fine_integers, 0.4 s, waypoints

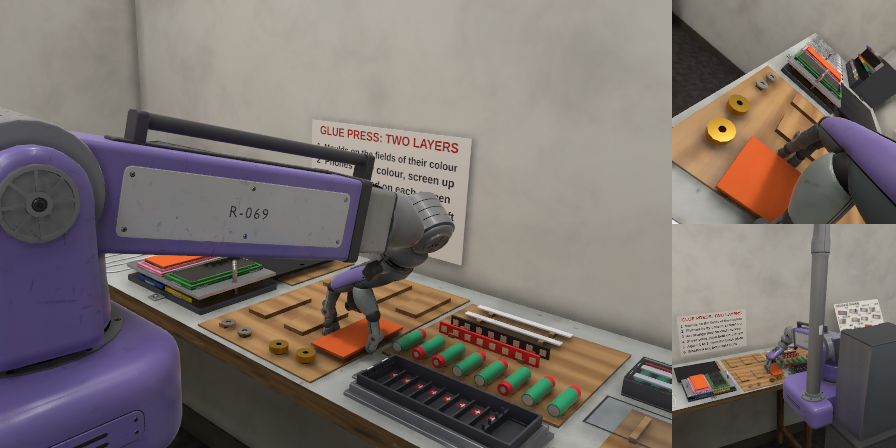R 534 51 821, 0 1 -100, 0 100 1, 65, tips 15 5 122, 24 86 123, 6 83 123, -8 31 78, -18 32 71. Base. Camera -128 -519 1237, 71 65 -27, 68 -73 2
53414,5065,82067,-58,-31387,-133,6533,1537,451,12197,2404,8629,12305,589,8337,12291,-831,3147,7842,-1847,3235,7085,0,0,0

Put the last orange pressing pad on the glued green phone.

53464,5062,82121,-58,-31475,-189,4659,1540,1797,12102,2347,7735,12300,590,7847,12197,-822,3002,7253,-1588,3128,6482,43,19,-4
